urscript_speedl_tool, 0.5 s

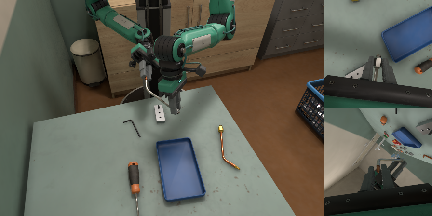R -63 544 660, 7 10 -99, 64 76 12, 16. L 40 584 539, 11 97 -23, -47 -15 -87, 19. Camera 1505, -1 73 68, 100 1 0

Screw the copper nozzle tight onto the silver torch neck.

speedl(in_tool([0.000, -0.001, 0.001, 0.01, -0.01, -2.03]), a=5) # right
rq_move(218) # right
speedl(in_tool([0.000, 0.000, 0.000, 0.00, 0.00, 0.00]), a=5) # left
rq_move(255) # left
